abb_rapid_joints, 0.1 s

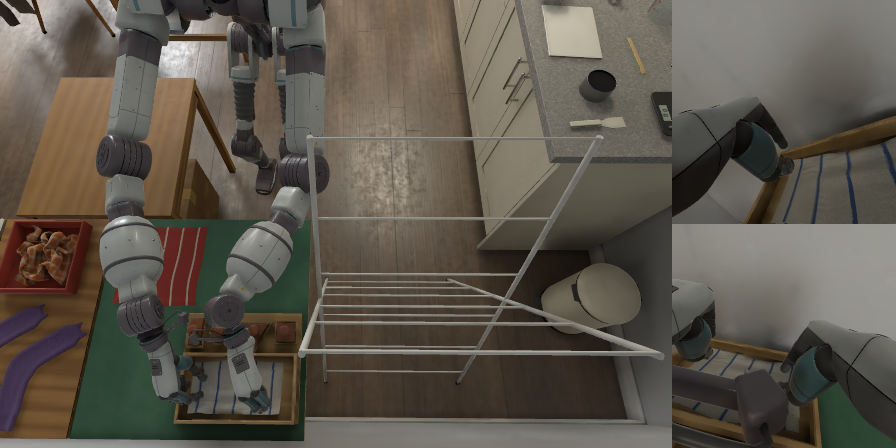R joints 95 8 -51 42 50 -40 31, 1082 26 60, 15 44 -88, 99 -1 16, 9, tips 21 37 153, 23 79 155, 9 54 93. L joints 86 6 -34 51 -27 -61 61, 1099 198 80, 42 32 -85, -75 -41 -52, 8, tips 22 -38 153, 23 -78 155, 9 -55 93. Torso joints 408. Base. Camera 1060 394 1210, -37 -4 -93, -9 100 -1
T_ROB_R: MoveAbsJ [95.2,7.8,-51.4,41.7,50.2,-40.0,31.1], vmax, fine, tool0;
T_ROB_R: g_MoveTo 8.7;
T_ROB_R: Set_thumb [21.3,37.3,153.1];
T_ROB_R: Set_index [23.3,78.6,154.7];
T_ROB_R: Set_middle [8.7,54.4,92.9];
T_ROB_L: MoveAbsJ [85.9,6.3,-34.1,51.0,-27.3,-61.5,61.1], vmax, fine, tool0;
T_ROB_L: g_MoveTo 8.4;
T_ROB_L: Set_thumb [21.5,-37.6,153.1];
T_ROB_L: Set_index [23.5,-78.2,154.8];
T_ROB_L: Set_middle [8.8,-54.7,92.7];
Set_torso [407.8];
Set_base [0.0,0.0,0.0];

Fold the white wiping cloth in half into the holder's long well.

T_ROB_R: MoveAbsJ [95.4,7.8,-51.4,41.6,51.3,-40.9,29.9], vmax, fine, tool0;
T_ROB_R: g_MoveTo 8.4;
T_ROB_R: Set_thumb [21.0,37.3,153.1];
T_ROB_R: Set_index [23.1,78.4,154.7];
T_ROB_R: Set_middle [8.7,54.4,93.0];
T_ROB_L: MoveAbsJ [85.9,6.3,-34.0,51.2,-27.3,-61.6,60.9], vmax, fine, tool0;
T_ROB_L: g_MoveTo 8.7;
T_ROB_L: Set_thumb [21.5,-37.5,153.1];
T_ROB_L: Set_index [23.1,-78.8,154.5];
T_ROB_L: Set_middle [8.8,-54.7,92.8];
